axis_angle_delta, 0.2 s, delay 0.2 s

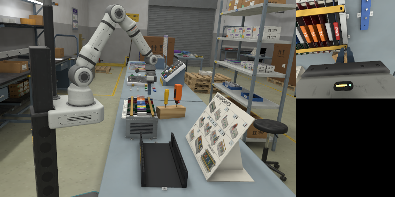R 528 50 161, 0 0 -100, 42 91 0, 8. Base. Camera -250 -1379 549, 46 85 -26, 88 -46 5

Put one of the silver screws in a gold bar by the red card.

position: -0.2 0.0 -1.0; gripper: 0.0
base: 0.0 0.0 0.0
